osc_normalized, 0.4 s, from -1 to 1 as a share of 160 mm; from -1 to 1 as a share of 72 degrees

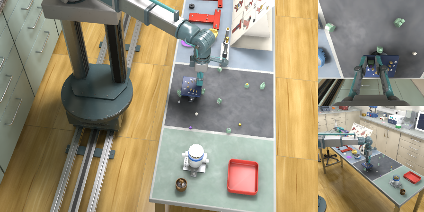R 401 619 914, 0 0 -100, 100 4 0, 23. Base. Camera 1635 642 2367, -59 -10 -80, -15 99 -1

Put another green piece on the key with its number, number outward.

[-0.003, 0.017, 0.072, -0.001, 0.009, 0.014, 0.52, 0.000, 0.000, 0.000]
